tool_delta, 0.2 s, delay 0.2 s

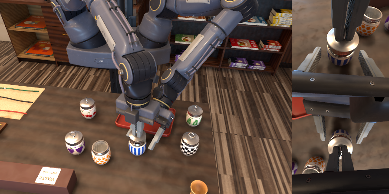R -12 500 448, 0 100 0, 91 1 -42, 5. L -3 551 460, -48 56 -67, -81 0 58, 75. Camera 1371, 2 63 77, 100 -3 0

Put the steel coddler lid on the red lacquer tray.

R530499479500500500495 L492473413500500500500
